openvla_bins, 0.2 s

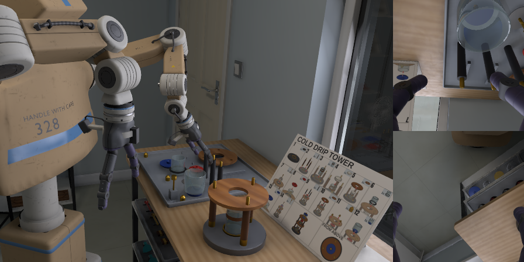R -161 115 772, -5 94 33, 27 -30 91, 126, tips 0 -74 146, 0 74 147. L 23 90 1315, 38 76 52, -53 -28 80, 73, tips 0 45 146, 0 -45 147. Base. Camera 687, 5 -94 -33

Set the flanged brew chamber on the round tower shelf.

128 128 128 128 128 128 255 128 128 128 128 128 128 112 123 162 127 114 126 149 128 128 128 128 128 128 128 128 128
